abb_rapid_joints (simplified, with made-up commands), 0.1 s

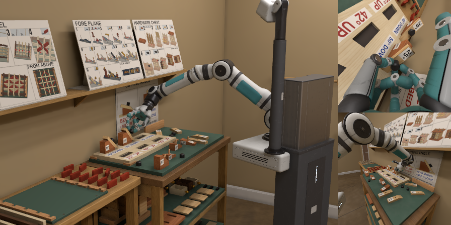R joints -26 45 72 56 63 -12, 612 473 918, -16 75 -65, 98 19 -3, 20, tips 0 -16 145, 110 -35 131, 12 15 146, -11 16 147, 20 6 93. Torso joints 541. Base. Camera -1107 1687 1473, 74 -63 -22, -65 -76 0
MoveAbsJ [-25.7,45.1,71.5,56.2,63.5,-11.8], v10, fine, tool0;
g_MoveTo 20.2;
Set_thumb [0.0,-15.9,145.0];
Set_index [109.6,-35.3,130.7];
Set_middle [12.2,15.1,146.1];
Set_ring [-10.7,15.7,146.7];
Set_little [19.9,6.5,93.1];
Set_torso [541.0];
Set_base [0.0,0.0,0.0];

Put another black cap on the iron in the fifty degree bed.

MoveAbsJ [-25.3,46.5,69.9,57.4,64.0,-14.1], v80, fine, tool0;
g_MoveTo 5.4;
Set_thumb [0.0,-8.1,140.7];
Set_index [111.4,-35.9,128.9];
Set_middle [11.0,9.0,143.3];
Set_ring [-9.2,9.2,143.8];
Set_little [19.8,6.5,93.1];
Set_base [0.0,-0.1,0.0];
